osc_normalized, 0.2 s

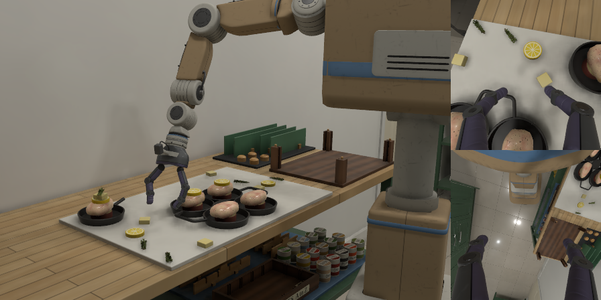R 282 29 536, 0 0 -100, 0 100 0, 126, tips 0 -74 146, 0 74 147. L -208 601 71, -46 0 -89, 1 100 -1, 63, tips 0 40 146, 0 -40 147. Base. Camera -1359 -126 544, 88 42 -24, 43 -90 0

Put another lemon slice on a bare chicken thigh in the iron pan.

[0.000, 0.000, 0.000, 0.000, 0.000, 0.000, -1.00, 0.000, 0.000, 0.000, 0.000, 0.000, 0.000, -0.288, 0.061, -0.056, 0.000, 0.000, 0.000, -0.01, 0.000, 0.000, 0.000, 0.000, 0.000, 0.000, 0.000, 0.000, 0.000]
